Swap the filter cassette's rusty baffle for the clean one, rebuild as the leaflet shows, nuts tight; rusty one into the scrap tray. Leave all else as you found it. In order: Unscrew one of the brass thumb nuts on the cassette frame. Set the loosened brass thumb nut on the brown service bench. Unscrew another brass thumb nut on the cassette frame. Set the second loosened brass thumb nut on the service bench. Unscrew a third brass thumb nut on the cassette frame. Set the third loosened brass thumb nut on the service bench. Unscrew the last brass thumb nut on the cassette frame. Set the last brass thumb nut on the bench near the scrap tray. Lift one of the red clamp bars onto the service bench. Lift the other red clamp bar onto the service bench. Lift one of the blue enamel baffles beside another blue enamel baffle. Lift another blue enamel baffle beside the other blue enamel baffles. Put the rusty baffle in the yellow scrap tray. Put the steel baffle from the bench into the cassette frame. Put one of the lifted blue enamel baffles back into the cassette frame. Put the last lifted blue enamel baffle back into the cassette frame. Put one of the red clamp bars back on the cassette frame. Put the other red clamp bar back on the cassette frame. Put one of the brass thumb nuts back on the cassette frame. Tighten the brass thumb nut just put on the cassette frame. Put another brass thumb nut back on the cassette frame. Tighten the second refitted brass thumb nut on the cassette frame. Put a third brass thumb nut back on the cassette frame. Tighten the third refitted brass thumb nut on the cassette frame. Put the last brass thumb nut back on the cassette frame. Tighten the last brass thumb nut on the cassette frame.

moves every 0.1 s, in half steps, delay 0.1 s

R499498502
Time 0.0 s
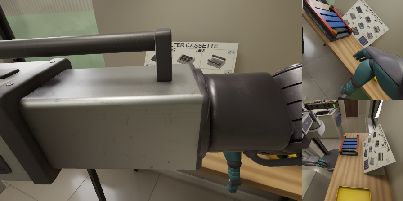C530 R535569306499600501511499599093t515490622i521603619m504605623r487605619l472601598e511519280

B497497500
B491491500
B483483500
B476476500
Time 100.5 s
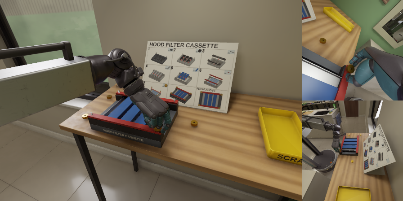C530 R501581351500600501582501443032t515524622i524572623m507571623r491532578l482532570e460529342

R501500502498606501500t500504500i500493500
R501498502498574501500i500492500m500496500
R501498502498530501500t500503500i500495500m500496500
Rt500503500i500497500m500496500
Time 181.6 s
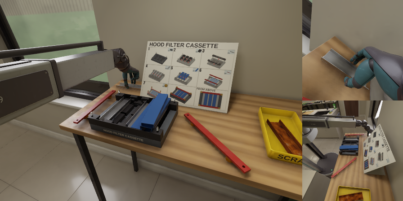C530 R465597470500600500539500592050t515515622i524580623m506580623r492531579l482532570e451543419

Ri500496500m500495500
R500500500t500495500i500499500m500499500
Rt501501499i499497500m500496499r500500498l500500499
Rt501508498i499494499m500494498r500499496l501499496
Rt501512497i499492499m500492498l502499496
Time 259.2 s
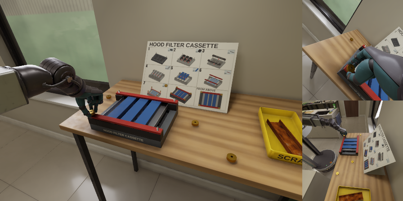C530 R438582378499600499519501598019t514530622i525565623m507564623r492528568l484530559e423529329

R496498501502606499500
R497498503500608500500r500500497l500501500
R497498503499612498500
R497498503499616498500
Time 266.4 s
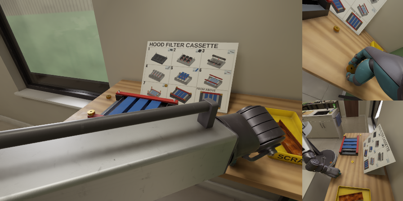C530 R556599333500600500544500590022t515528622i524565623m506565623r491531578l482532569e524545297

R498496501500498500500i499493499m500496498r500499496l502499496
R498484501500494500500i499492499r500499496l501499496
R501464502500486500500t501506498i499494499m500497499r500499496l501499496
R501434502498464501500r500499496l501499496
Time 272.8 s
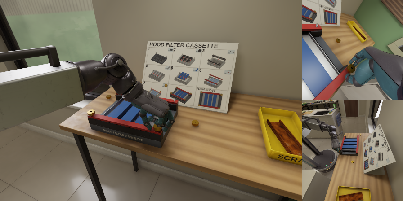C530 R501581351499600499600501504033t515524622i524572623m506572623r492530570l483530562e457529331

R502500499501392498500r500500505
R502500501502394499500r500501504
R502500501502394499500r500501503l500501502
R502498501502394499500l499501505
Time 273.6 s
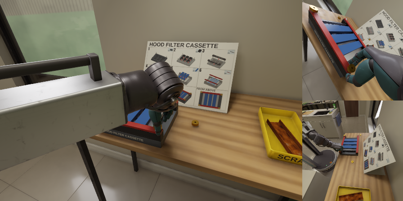C530 R501582351501600499497501600033t515524622i524572623m507572623r492531578l482532570e485529310

R499500504499384504500
R499500502499382502500t500502500i500497500m500498500
R499500502499384502500t500504500i500494500m500495500
R499498504497398503500t500504500i500494500
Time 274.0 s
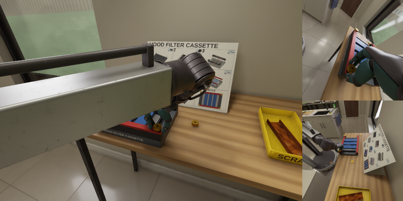C530 R501582351501600501414501551031t515525622i523570623m507570623r492532579l482532570e505529324

R501498504496442501500t500504500i500494500m500495500
R499498502498482501500t500504500i500495499m500495500
Ri500498500
Rt500503499i500497499m500499499r500500499
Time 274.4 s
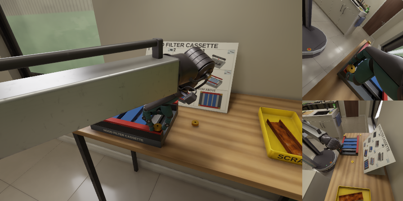C530 R501581351500600501401500517022t515528622i524565623m507565623r492532579l482532570e509529336

R501500502498516501500t501508497i499495499m500497498r500499496l501499497
R501500502500560500500l501499496
R500500500502598499500t501508498i499494499m500496499r500499496l502499496
R500498500502612499500t501508498i499493499r500499496l502499496
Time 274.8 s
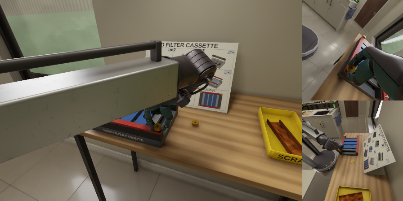C530 R501581351500600500411501546021t515529621i524565623m507565622r492531576l482531567e508529331

R500498500502616499500t502510498i499492499m499495499r500499496l501499496
R498498501502616499500t503511497m499494498r500499496l501499496
R498498501502616499500r500499496l501499496
R500498500501616498500r500499496l501500497
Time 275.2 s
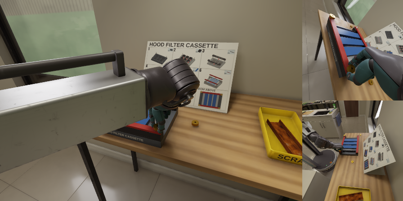C530 R501581351499600499479501598020t514529622i525564623m506564623r492530572l484530562e493529313

R498498499501614498500m500496498r500499496l500500497
R498498499501610498500r500499496
R496496501501606498500
R496496501501604498500i498491498r500500496l500501499
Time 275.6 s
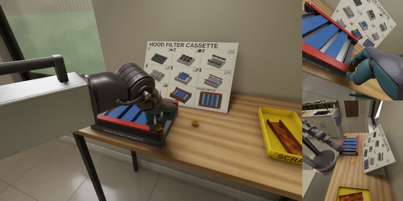C530 R501582351498600499560502580020t515530622i525565623m506564622r492528568l483530559e471529311

R496496501499604498500
R497496503499608498500
R497496503499612496500r500500497l501500500
R497496503498616499500
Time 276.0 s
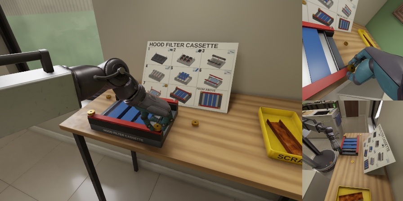C530 R501582351498600501598502521020t515530622i525565623m506565622r492529565l483531557e458529323

R499496502498616499500
R499496502498616499500
R497496503498616501500
R499496502499616502500
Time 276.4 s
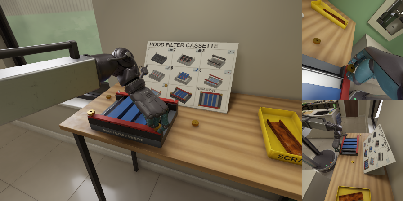C530 R501582351500600501578501438020t515530622i525565623m506564622r492528564l483531557e461529346

R499496502499614502500t502509497i498492498
R499496502496576501500t501504499i499497500m500499500r500500499l500500501
Rt499500500i500501500m500501500r500500501l500500501
R496496501499466502500t500499500r499500500l501500500
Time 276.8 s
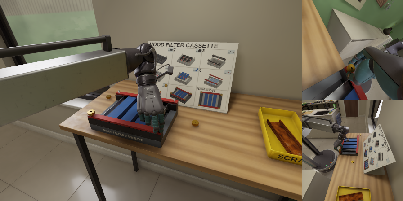C530 R501581351501600500513500401021t515530622i525566623m506565623r493528564l483531557e477529359

R498496501501414502500i500501500m500501500r500500499l501500500
R498496501500390500500t500499500m500501500r500500499
R498498501499384498500t500498500i500502500m500502500
R500500500499382498500t500495500i500506500m500505500r500500503l500500502
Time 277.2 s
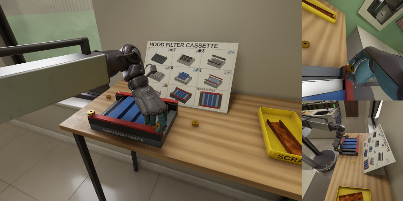C530 R501581351499600500569501428024t515528622i525568624m506566623r493528565l483530556e466529352

R500500500499382498500i499505499m500505500l499501508
R498500501499384498500t500497500i499503499r499502508l499500507
R498500501499384498500i499500499r499501506l499501509
R500500500501388498500l500501507
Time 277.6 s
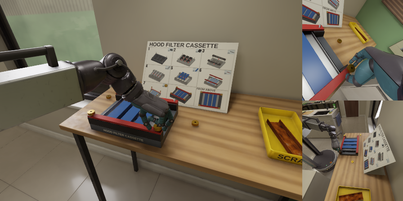C530 R501581351499600499600502508033t515524622i524572623m506572623r492529571l482531563e457529330

R502498499501392498500m501500500r500501503l500501506
R502498501502394499500r500501503
R502500501502396499500r500501503
R502500501500394500500r499501503l501501502
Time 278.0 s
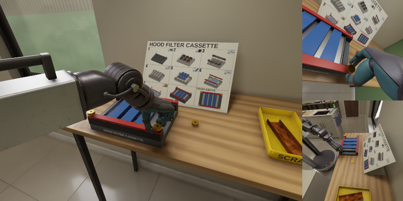C530 R501581351500600499569501572033t515524622i524572623m506572623r492530575l482531569e466529313

R502500501501388502500
R503500503501384502500
R501502504501382502500
R499502504501384502500
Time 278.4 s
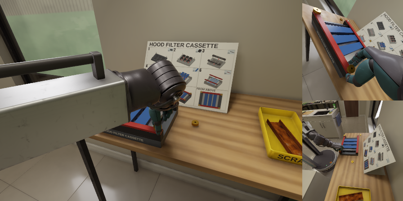C530 R501581351501600499481501598033t515524622i524572623m507572623r491531579l482532570e486529311

R501500504499384502500
R501500502499382502500t500503500i500498500m500497500
R499500502499382502500t500505500i500495500m500494500
R499498504499406502500i500492500m500496500
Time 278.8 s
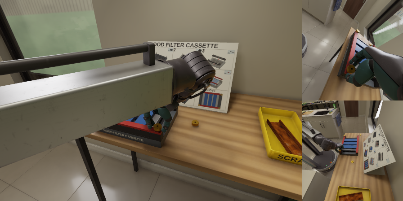C530 R501581351501600501418501557032t515524622i524571623m507571623r491531579l482532570e505529325

R499498504499452502500t500504500i500496500m500495500
Rt500499500i500496500m500495500
R499500502498498501500t500501500i500499500m499500500
Rt500506498i500498499m500500499r500500498l500500499
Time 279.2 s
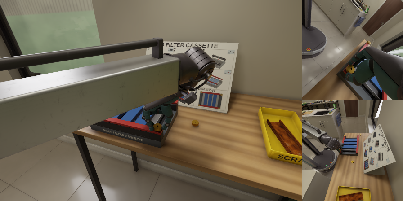C530 R501581351500600501401500517024t515526622i524565623m507564623r491531579l482532570e509529335

R500500500498522501500r500499496l501499497
R500500500500568500500t500507498m500498499l502499496
R498500501502604499500t502507499i499497500r500499496l502499496
R498498501502614499500t503507499i499496500m500497500r500499496l502499496
